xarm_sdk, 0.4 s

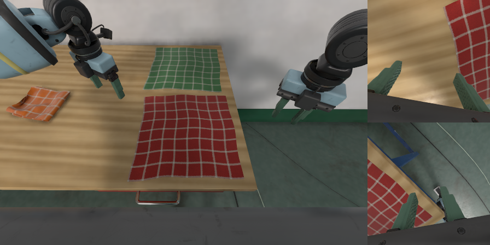R 451 -282 941, 1 0 -100, -49 -87 0, 40. L 562 239 939, 0 0 -100, -50 -87 0, 90. Base. Head 0 55. Camera 195 0 1276, 57 0 -82, 0 -100 0
right.set_servo_cartesian([451.0, -282.1, 941.4, 180.0, -0.4, -29.1])
right.set_gripper_position(308)
left.set_servo_cartesian([562.5, 239.5, 938.6, 179.8, -0.2, -30.0])
left.set_gripper_position(696)
base.move(0.0, 0.0, 0.0)
head.move(0.0, 55.0)

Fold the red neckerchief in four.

right.set_servo_cartesian([465.2, -272.9, 938.0, 180.0, -0.4, -20.7])
right.set_gripper_position(355)
left.set_servo_cartesian([568.4, 233.1, 935.5, 179.8, -0.2, -34.3])
left.set_gripper_position(352)
